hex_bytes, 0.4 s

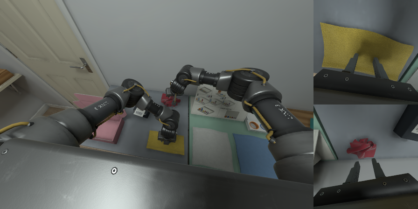R 112 608 488, -4 91 41, -100 0 -9, 36. L 63 750 198, 0 100 0, 99 0 -15, 44. Base. Head 8 56. Camera 783, 0 83 56, 100 0 0

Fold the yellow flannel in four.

800800800800800800ACA80080283080080080099F800800800800800
